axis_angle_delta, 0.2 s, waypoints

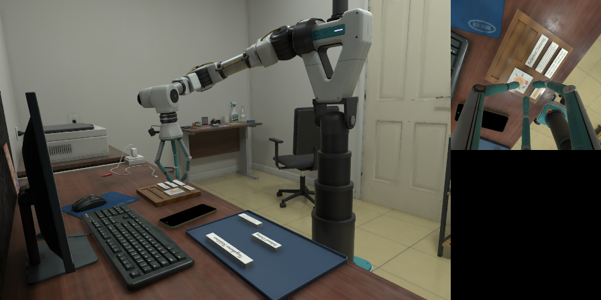R 484 -349 72, -6 1 -100, -99 11 6, 34, tips 0 -23 199, 20 12 199, -20 12 199. Base. Camera 1016 524 355, -65 -74 -18, -74 67 -5

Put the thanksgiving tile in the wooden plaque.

position: -0.3 7.0 0.1; rotation: -0.21 -0.80 -0.56 0.9; gripper: 3.4; thumb: 0.0 0.0 0.0; index: -0.1 0.0 0.0; middle: -0.1 0.0 0.0
base: 0.0 0.0 0.0
